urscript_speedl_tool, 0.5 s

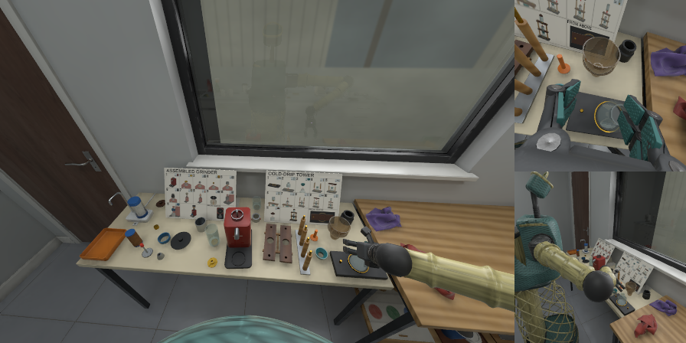R 415 684 384, 9 79 61, 99 -1 -14, 75. Base. Camera 842, 0 60 80, 100 0 0

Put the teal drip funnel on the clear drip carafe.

speedl(in_tool([-0.006, -0.095, 0.043, 0.44, -0.02, -0.57]), a=5)
rq_move(85)
set_base([0.000, 0.000, 0.000])
